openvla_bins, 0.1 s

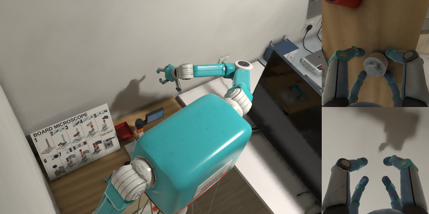R 12 -174 1711, -51 -3 86, -78 -42 -47, 44, tips 0 -29 123, 29 0 123, 0 29 123, -29 0 123. L -257 412 1718, -24 31 92, 93 35 12, 56, tips 0 34 123, 35 0 123, 0 -35 123, -35 0 123. Base. Camera 2414, 8 -61 -79

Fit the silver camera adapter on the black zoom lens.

128 128 128 128 128 128 88 128 128 128 128 128 128 128 128 128 128 128 128 128 128 128 128 128 128 95 128 127 128 127 128 128 128 129 128 129 128 128 128 128 128
